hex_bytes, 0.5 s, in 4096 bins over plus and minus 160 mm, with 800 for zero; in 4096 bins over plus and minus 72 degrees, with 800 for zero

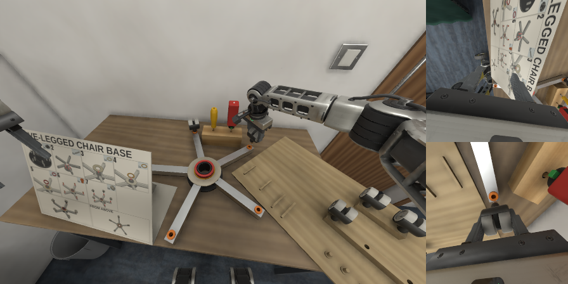R 183 425 452, 16 98 11, -53 0 85, 49. L -362 222 151, 1 100 -1, 41 0 91, 62. Base. Head 0 46. Camera 529, 0 72 69, 100 0 0

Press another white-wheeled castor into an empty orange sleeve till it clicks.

8847EA854800800800A448008008008008008006F5800800800800800
